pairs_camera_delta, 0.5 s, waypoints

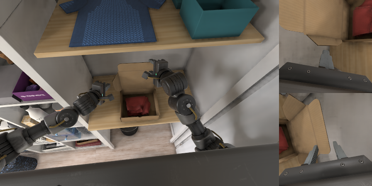R 58 -131 656, -33 -47 82, -3 -86 -51, 49. L -176 -41 741, 26 -44 86, -14 87 48, 0. Base. Head -6 57. Camera 823, 0 -53 -85

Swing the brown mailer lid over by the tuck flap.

R: position x=+1 y=-3 z=+5 rotation rx=-0.3 ry=-0.2 rz=+0.4 | L: position x=+1 y=+0 z=+0 | base forward=+0 left=+0 turn_left=+0.0 | head pan=-0.1 tilt=+0.0
